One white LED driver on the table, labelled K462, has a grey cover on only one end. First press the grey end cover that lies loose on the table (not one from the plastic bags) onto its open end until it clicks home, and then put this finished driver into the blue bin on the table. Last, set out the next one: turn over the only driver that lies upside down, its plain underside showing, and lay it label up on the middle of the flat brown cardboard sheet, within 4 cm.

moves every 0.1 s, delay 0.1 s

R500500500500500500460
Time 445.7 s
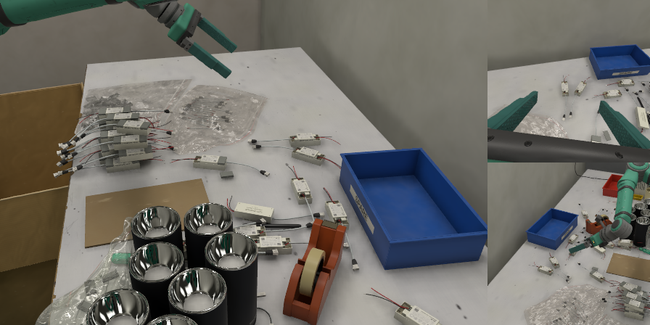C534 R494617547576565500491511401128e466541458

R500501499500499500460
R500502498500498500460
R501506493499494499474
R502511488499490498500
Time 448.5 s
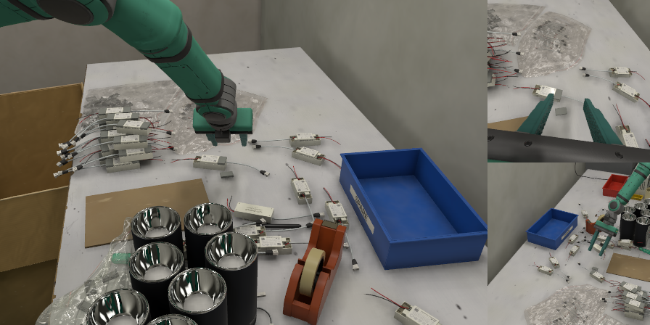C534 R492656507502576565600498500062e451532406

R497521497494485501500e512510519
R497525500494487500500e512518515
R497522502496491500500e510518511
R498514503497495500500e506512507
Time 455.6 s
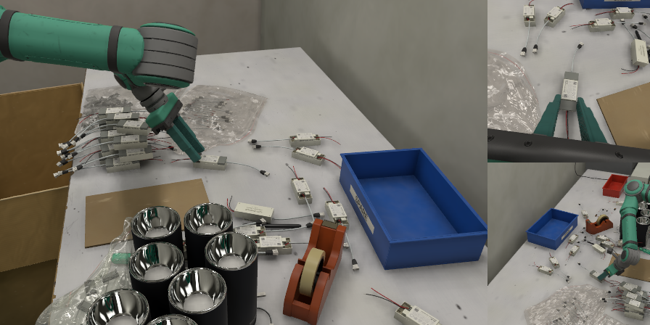C534 R471676523556582490483500402033e467576450

R501503500
R500504500
R500505500
R500507500
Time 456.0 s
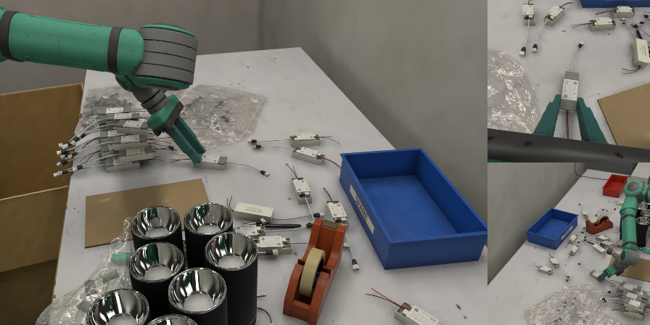C534 R472677523556582490483500402033e467577450

R500509500
R499511500
R499511500
hold
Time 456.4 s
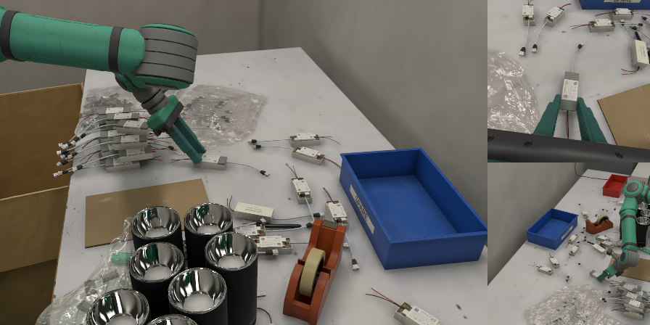C534 R472677523557581488482498402033e467577452

R500506499
R500502498
R499498499
R499496500
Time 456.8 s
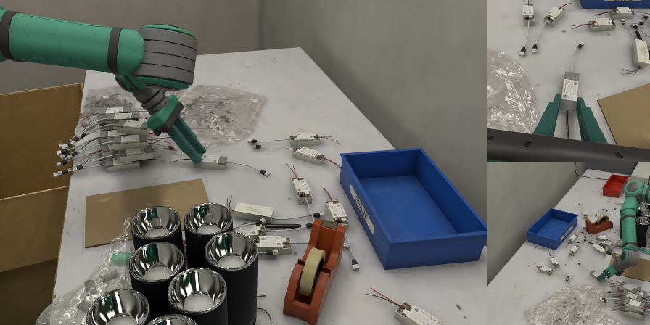C534 R472677523557582490483500402033e467577450

R500496501
R501498500
R501499499
hold
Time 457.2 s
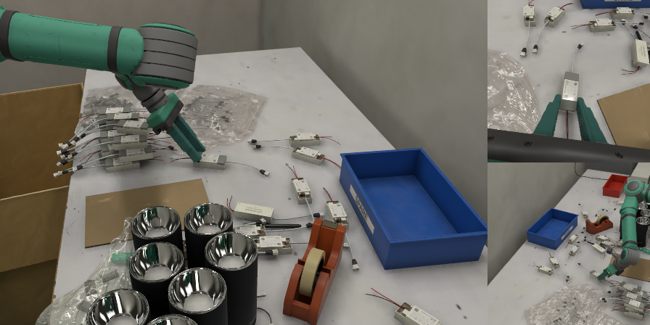C534 R472676523556582490483500401033e467576450

hold
R500500500
R500501500
R500503500
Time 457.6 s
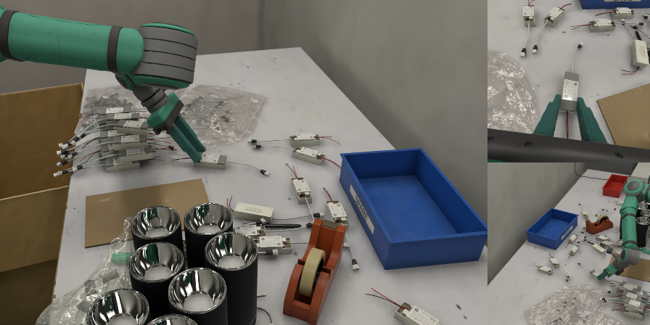C534 R472676523556582490483500402033e467576450

R500503500
R500503500
R500503500
hold
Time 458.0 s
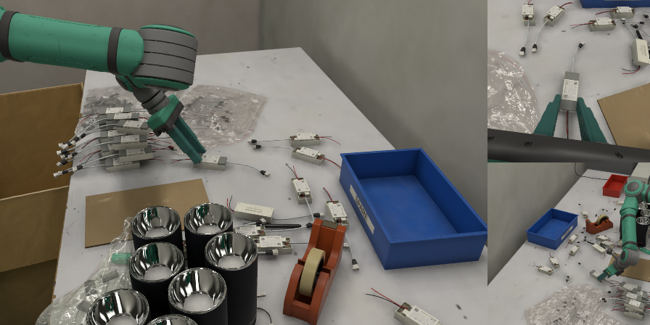C534 R472677523556582490483500402033e467577450

R499503500500500500511
hold
hold
R500503500
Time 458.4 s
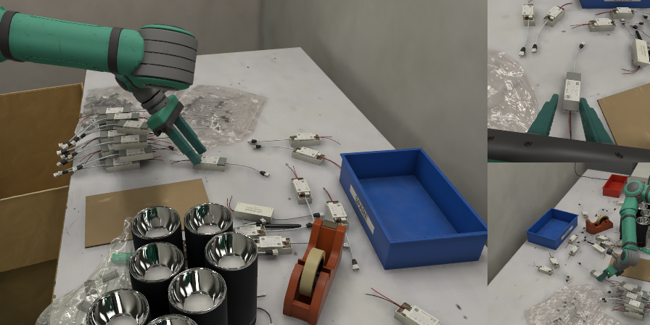C534 R472677523557582489483499402044e467577450

R500500500
R501495500
R502492499
R501493499
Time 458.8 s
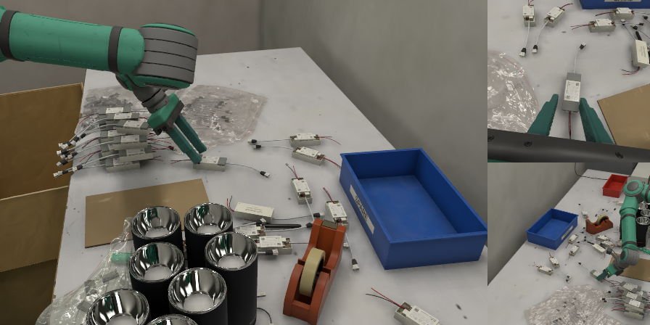C534 R472675523557582490483499401044e467576450

R500496500
R501498500
hold
hold
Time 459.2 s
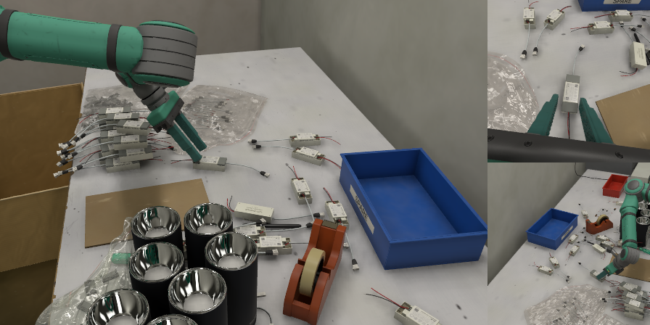C534 R472674523556582490483500402044e467575449

hold
R499500498
R499499495500500500470
hold
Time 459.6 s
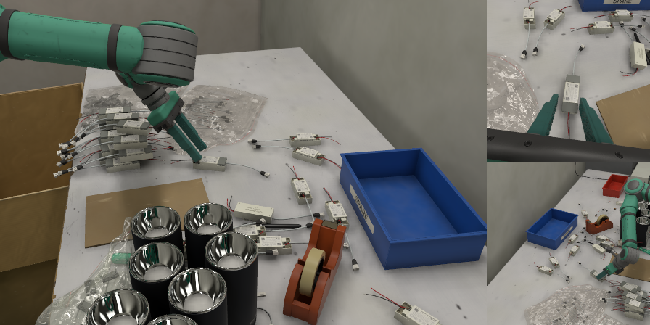C534 R472674522556582490482500402042e467575448

R499499500
hold
R499500501
R500503501
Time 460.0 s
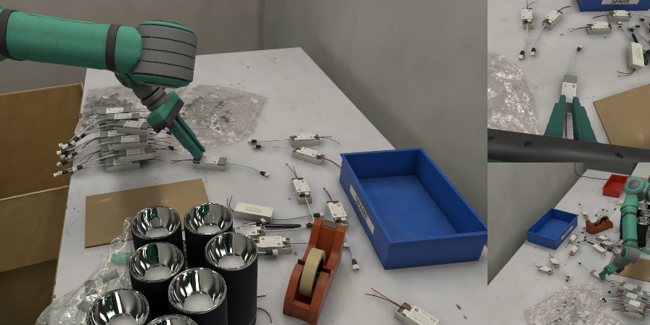C534 R472674522556582490483500402014e467575448

R500506501
R501507501
R501508500
R501512500
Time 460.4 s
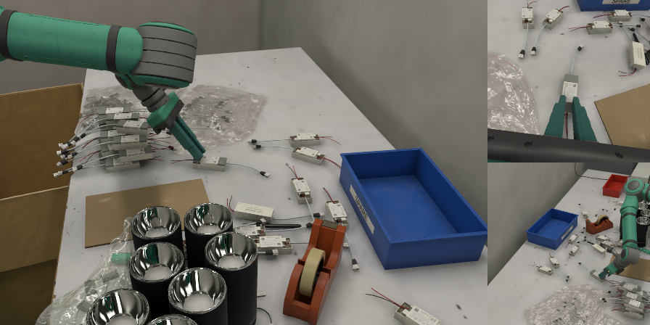C534 R472675522557582489483499402014e467576449

R502516500
R503521499
R503523499
R503524499
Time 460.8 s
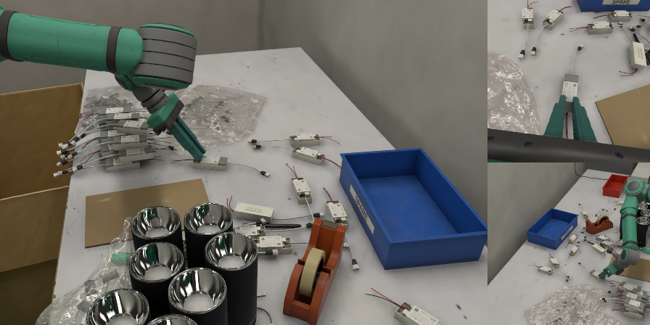C534 R473675522558581489482500402014e467577450

R503522499
R501516499
R500508499
R499502499
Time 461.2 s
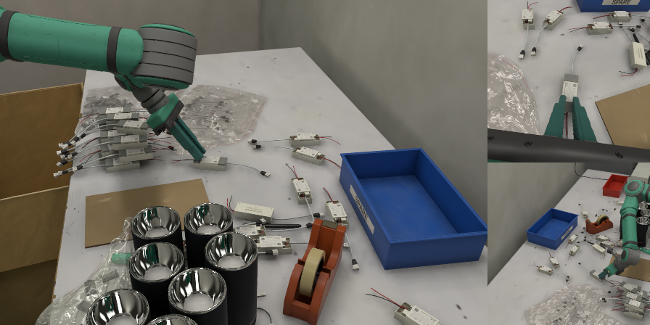C534 R473675522558581489482500402014e467577450

R499498498
R500497499
hold
hold
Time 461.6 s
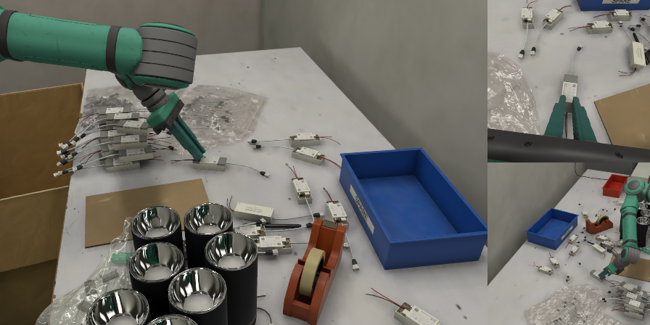C534 R472675522557582490483500402014e467576448

hold
R500499500500499500530
R499500500
R498504500
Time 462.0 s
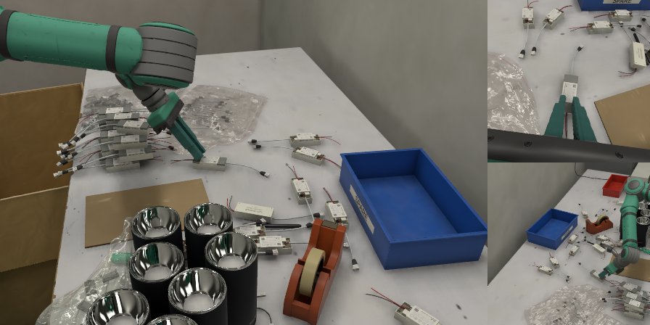C534 R472674522557582490483500401043e467575448

R497507501
R498505500
hold
hold
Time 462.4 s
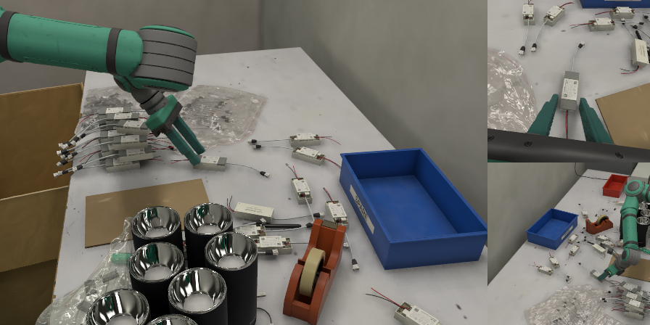C534 R471677522557582490484500401044e467577449

R501500500500501500485
hold
hold
hold
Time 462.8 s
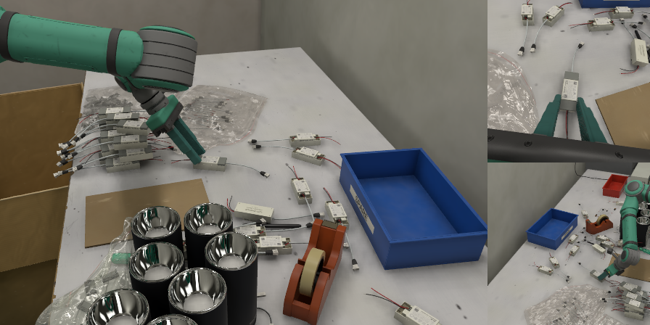C534 R472677522556582490483500402033e467577449

hold
R499498500500499500494
R499496500
R500496500
hold
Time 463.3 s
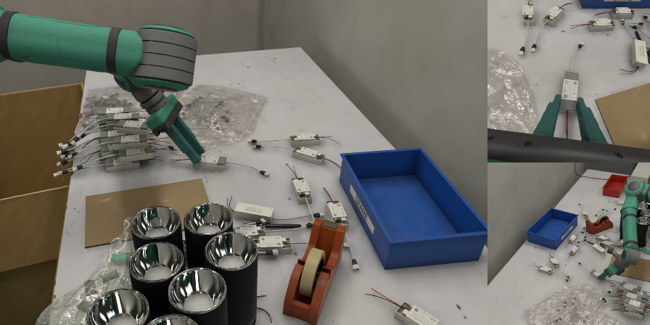C534 R471676522556582490484500401033e467576448

hold
R500500500
hold
R500500500
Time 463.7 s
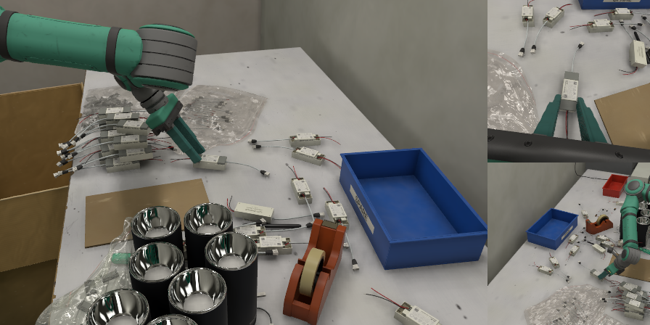C534 R472675522556582490483500401033e467576448

R500500501
R500501501
R500503501e500500503
R500504500500501500513e500500503
hold
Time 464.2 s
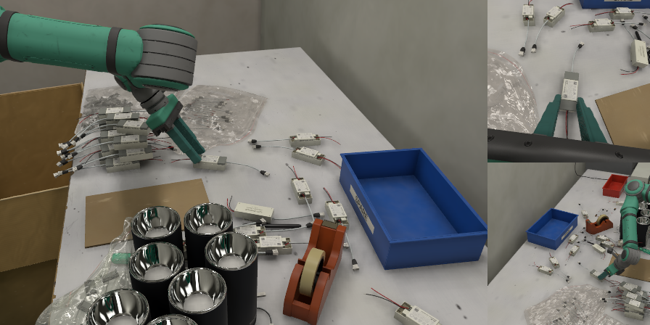C534 R472676522556582490484500401033e467576449

hold
hold
R502500499
R505501499
R511502498500499501500
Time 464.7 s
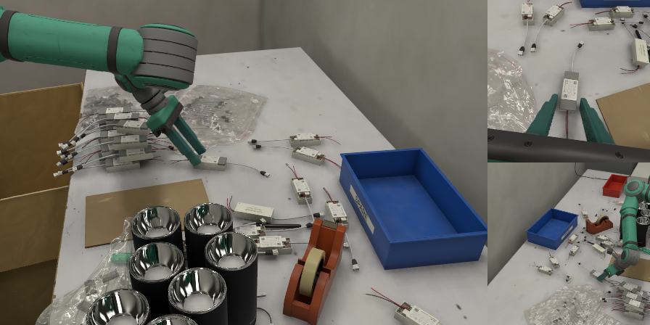C534 R472677522556582490483500401046e467576449

R517503497
R517503497
R512503499501500501500
R507502499
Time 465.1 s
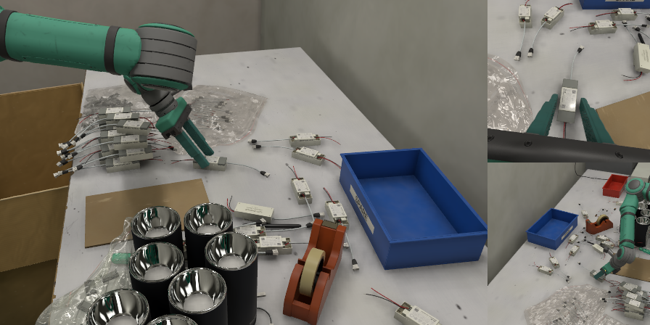C534 R478678521556582490484499401046e467575446

hold
hold
R500499500500500500484
hold
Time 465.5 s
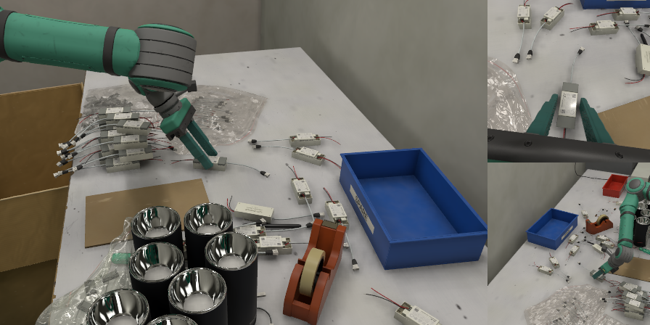C534 R480679521555583491484500401046e467575445

hold
R501500499
hold
R500497499500500500495
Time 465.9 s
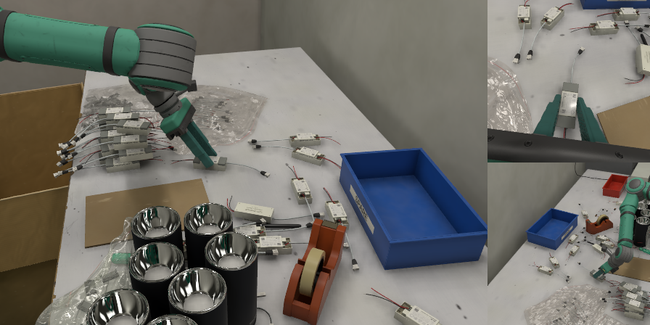C534 R480678521555583491484500401033e467575445

R501492498
R504483498501501500500
R508474497501502500500
R518469493501503499500
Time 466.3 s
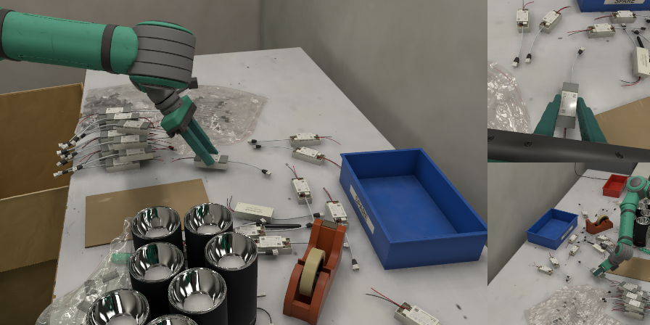C534 R481675520555583491483501402033e467573443

R528469489502505499500
R536469485503506499500
R541471482503507499500
R543473480503507499500e495479477
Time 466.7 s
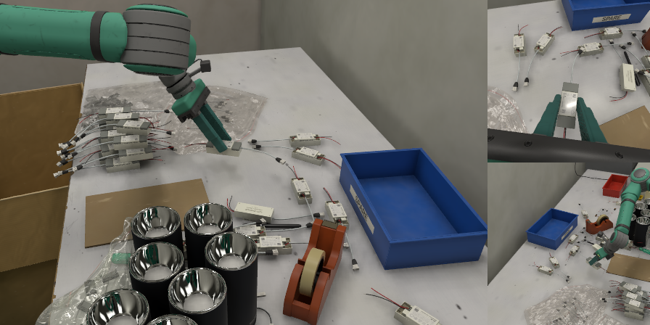C534 R494660514555583489475504403033e465561432

R544476479503507499500e494481479
R545482479503507498500e495488481
R547489478503507498500
R549495478503507498500
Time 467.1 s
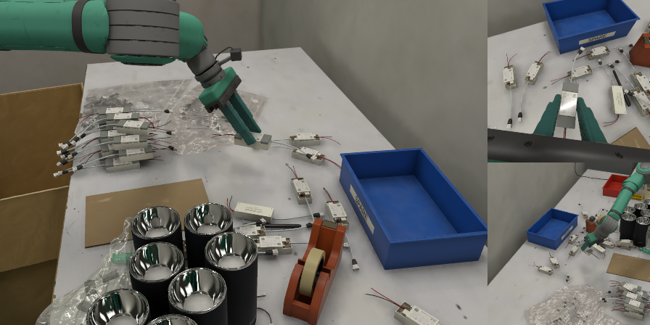C534 R511651506555583487466508406033e463556426

R549498478503507498500
R549500478503507498500
R549501478503507498500e499505496
R550501478503506498500e500505500
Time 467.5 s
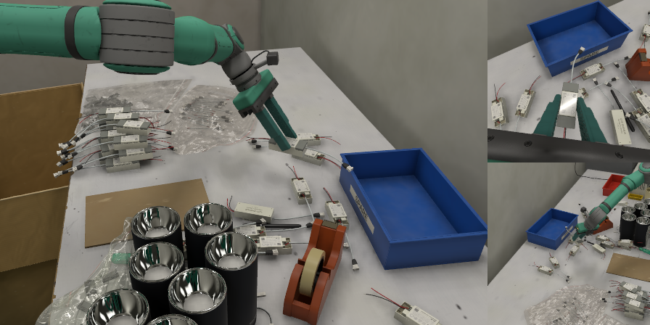C534 R535650495555582485455514412033e462558421

R550500478503506498500e501508502
R549500478503507498500e502510505
R549501478502506497500e503511509
R550501478502506497500e504512513
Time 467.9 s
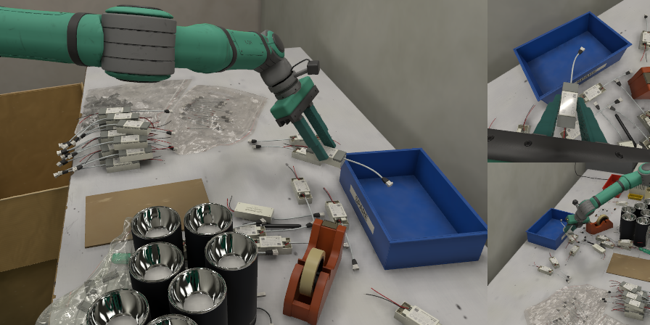C534 R554651486555582483447518417033e463561422

R550500478503506497500e504513516
R549500479503506498500e505514521
R548500479502506498500e505515527
R544501482501505497500e505516531
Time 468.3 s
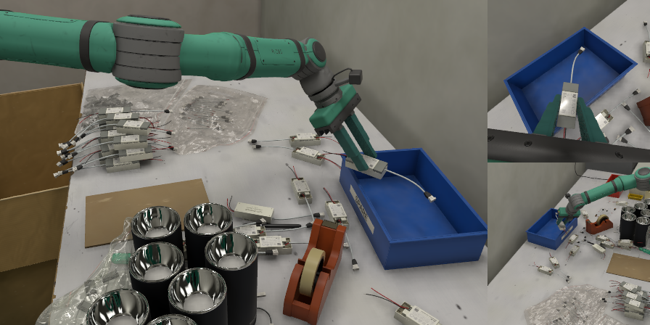C534 R576651475555581481440522423033e465567429

R538500485501504497500e504515533
R525501490501503498500e503511526
R514500495
R506500499
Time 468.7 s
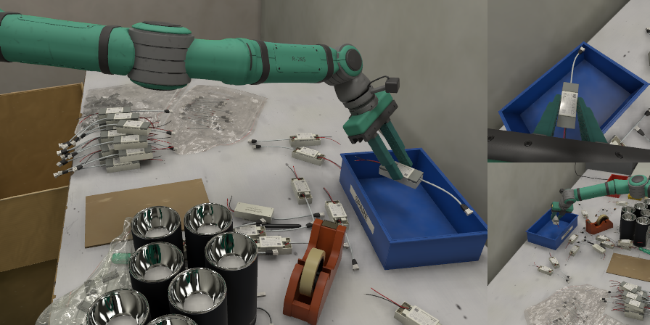C534 R592651467556580479436526428033e467573443

hold
hold
hold
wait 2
R500500501500501500500
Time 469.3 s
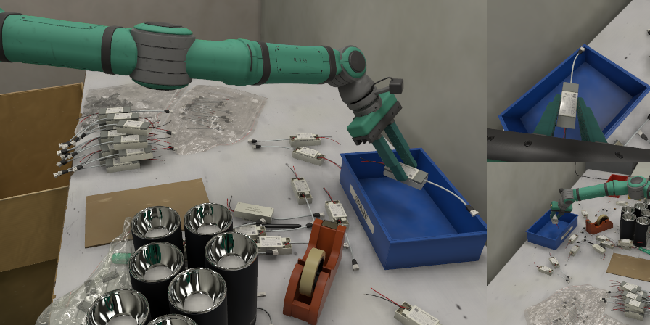C534 R593651467556580479436526428033e467573444

hold
R499500501500500500500
hold
R500499500
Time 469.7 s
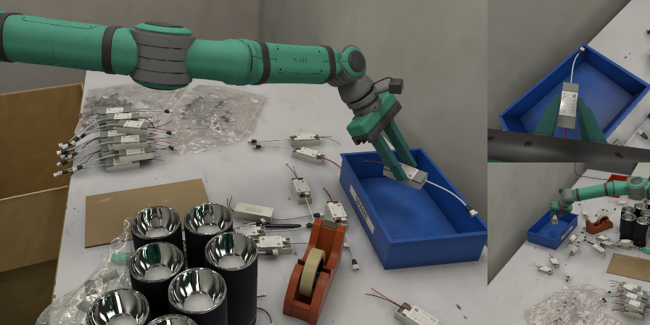C534 R593651467556580479436526428033e467573444

R501502500
R502508501
R504518501
R505530501
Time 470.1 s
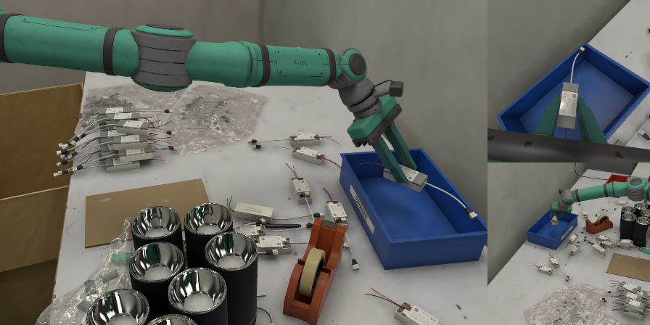C534 R594655468556580479436526428033e467576447

R502539500
R499540500
R497534500
R496526500
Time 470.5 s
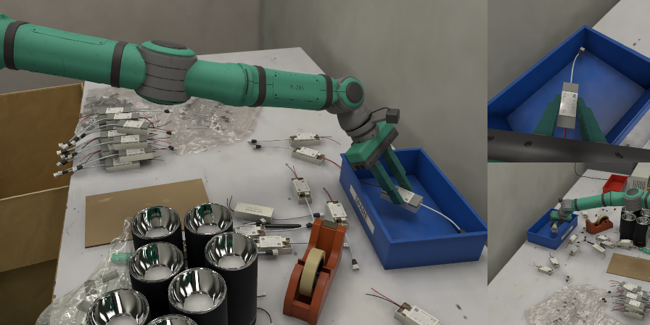C534 R594670468556580479435526428033e465585454

R497517500
R499510500
R500505500500500500513
hold
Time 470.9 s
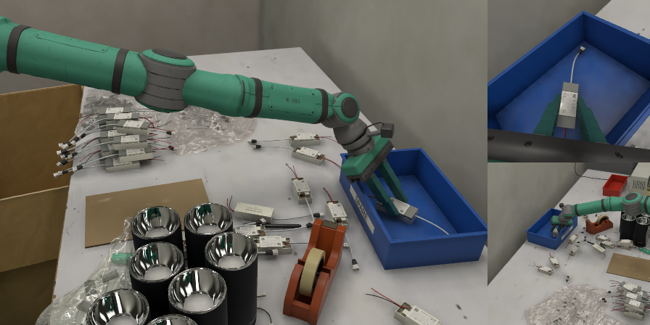C534 R593677468556580479436526428034e464591458

hold
hold
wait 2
R500496500
R500490500
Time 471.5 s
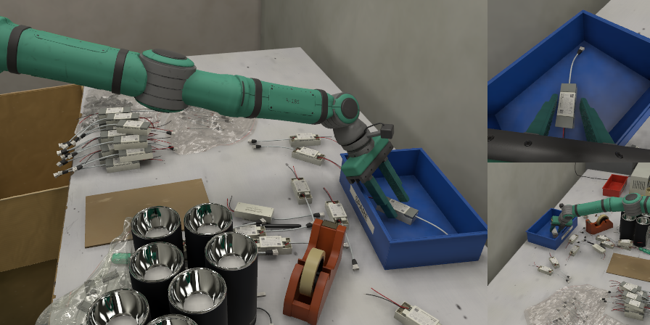C534 R593676468556580479436526428046e464591458

R500479499
R500468499500501500500e506475479
R498458500500502501500
R496454500500504502540
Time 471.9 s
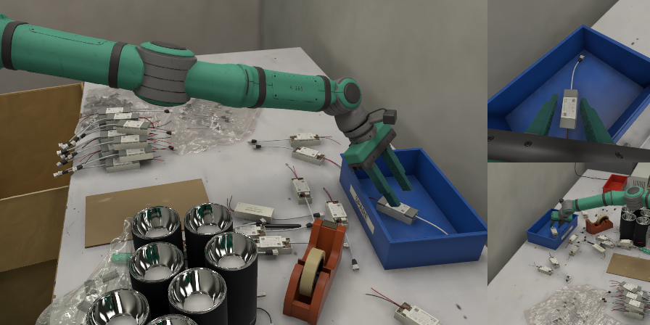C534 R593663468556580478435526429046e466581449

R489459498500506502540
R479468499500508502540
R466481498500510503528e499475473
R455492499500511503500e498479471
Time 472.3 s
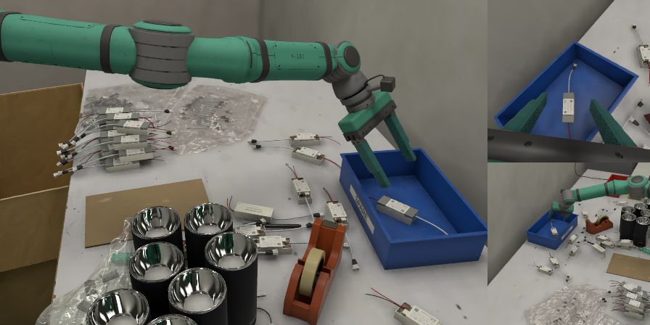C534 R586650467552581473428524435104e467572443

R449498498500511504500e496484471
R447500499500512504500e496488475
R446501499500512504500e496490480
R447502499500512504500e496491483
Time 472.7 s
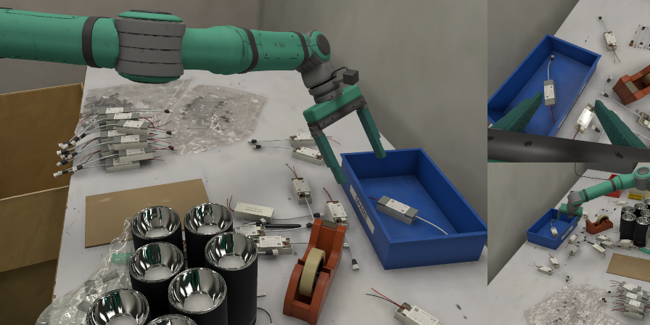C534 R561649467542583464416521450108e464563428

R452502498500511504500
R460502500500509504500
R473501500500506503500
R485501500500503502500
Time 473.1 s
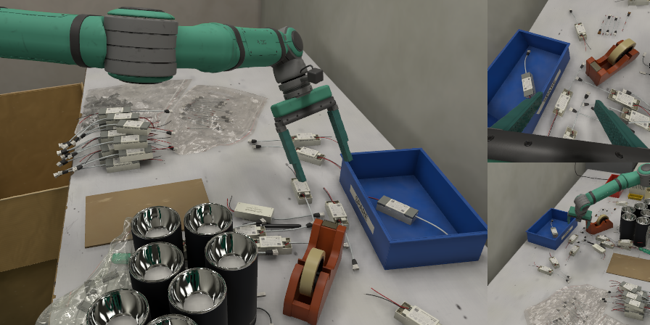C534 R545649467534585459410518461108e463561423

R494501500
R498500501500501501500
hold
R500500500
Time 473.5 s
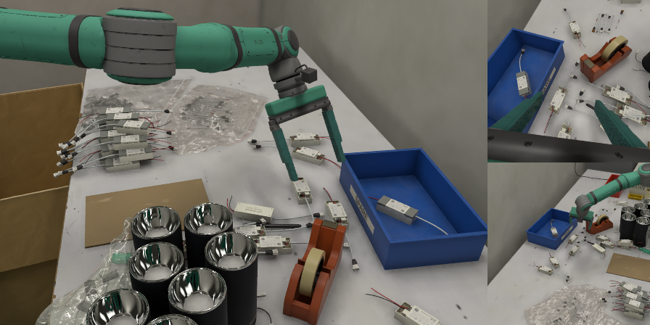C534 R543649467532585459409517463108e463561422

hold
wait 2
R500501499
hold
R500500500
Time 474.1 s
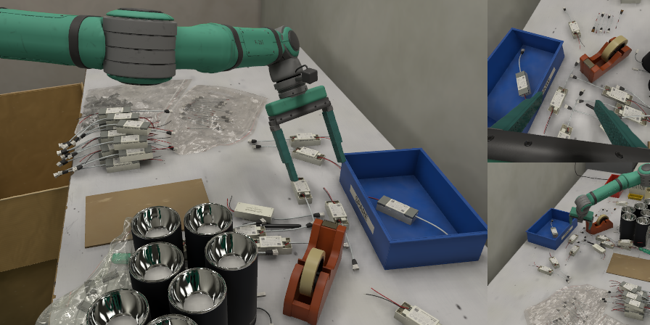C534 R543649466532585459409516463108e463562422

hold
hold
R498501500500501500500
R491506500501505501500e501499502
R479515500502511504500e501499505
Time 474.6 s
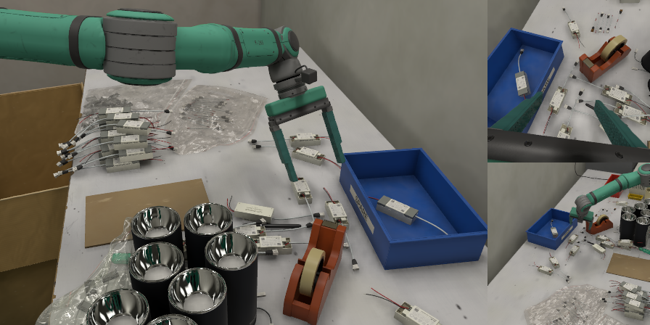C534 R542650466531585458408516464108e463562422

R466522500503518506500e502501507
R454527499502524507500e503503509
R448526499500527508500e503504511
R448522500499527508500e503504511
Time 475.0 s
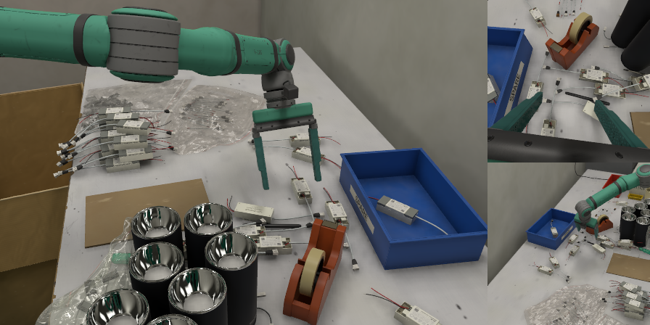C534 R523661466508589454400508498108e464563426

R453517499497524507500e502503510
R463511499497519506500e502503508
R478505500498512504500e501502505
R491502500
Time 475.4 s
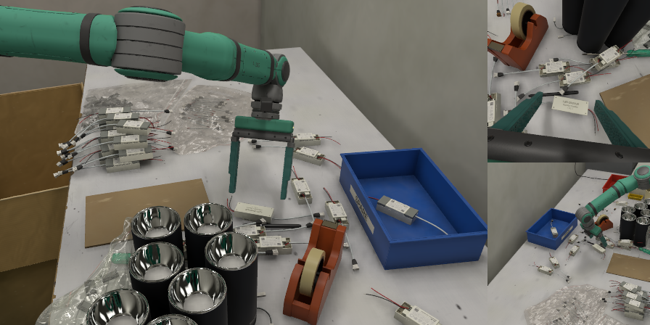C534 R507666466488587452403501526108e465563429

hold
hold
hold
R500503500498500501500
R501507500495500501500
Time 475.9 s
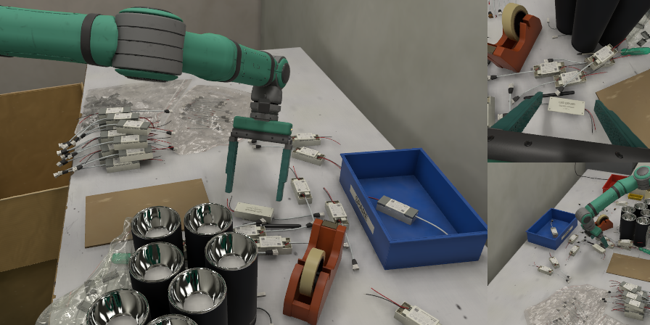C534 R507666466487586452404500527108e465564430

R501515501490500502500
R501521500487500504500
R500522501488500503500
R500518500490500502500
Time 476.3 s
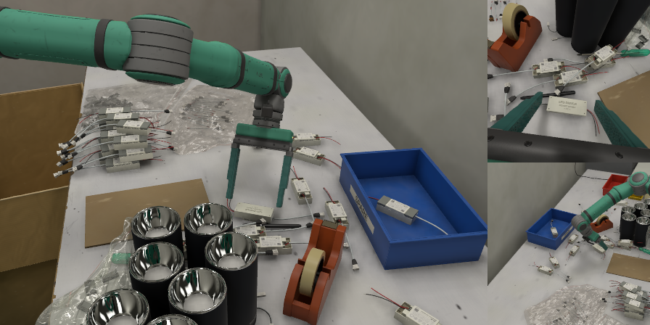C534 R507674466482578440404499527108e467574444

R500512500493500501500
R500508500
hold
R500501500500499500500
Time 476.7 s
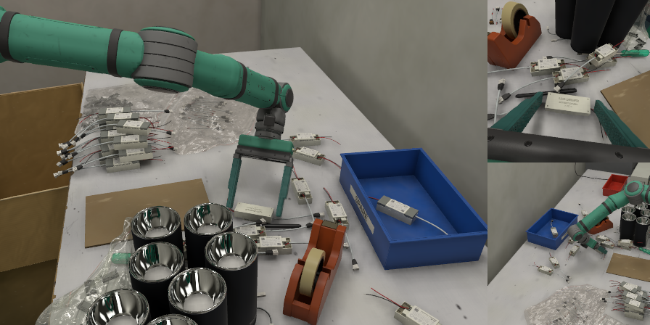C534 R507679466481572433404500528108e467578450

hold
R500500500500500500478
hold
hold
